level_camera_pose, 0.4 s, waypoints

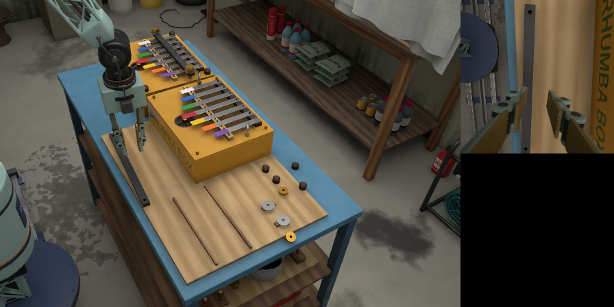R -280 961 1064, 2 100 0, 93 -2 37, 38. Base. Camera 1072, 2 68 73, 100 -3 0
R430740516502600500593498537038 B500500500

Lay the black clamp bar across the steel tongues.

R425750515500600500589500545038
